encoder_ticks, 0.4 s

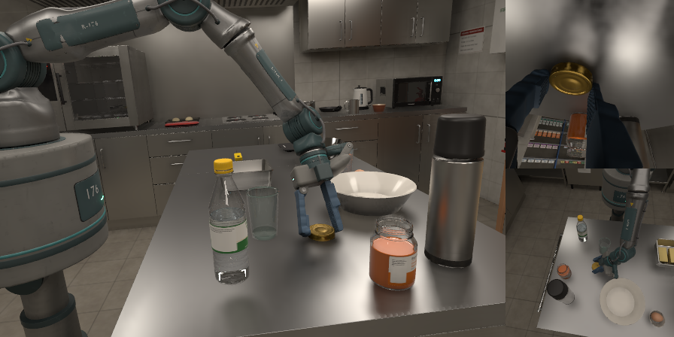R joints 0 70 75 -55 40 130, 712 -137 21, 13 -53 -84, 99 10 9, 59. Torso joints 383. Camera 480 -783 338, 9 96 -25, 99 -11 -6
2053,2842,2897,1424,2508,3524,59,383

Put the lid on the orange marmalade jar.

2127,2736,2966,1545,2378,3177,49,383
